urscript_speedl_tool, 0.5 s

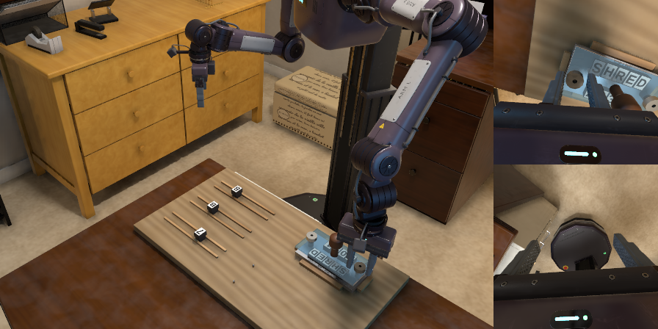R -140 764 1404, 0 100 0, -1 0 100, 110. L 257 825 733, 0 100 0, -87 0 50, 33. Base. Camera 1656, 0 60 80, 100 -1 0

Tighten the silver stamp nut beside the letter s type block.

speedl(in_tool([0.000, 0.000, 0.000, 0.00, 0.00, 0.00]), a=5) # right
rq_move(0) # right
speedl(in_tool([0.000, -0.002, -0.060, 0.00, -0.01, 0.00]), a=5) # left
rq_move(164) # left
set_base([0.000, 0.000, 0.000])
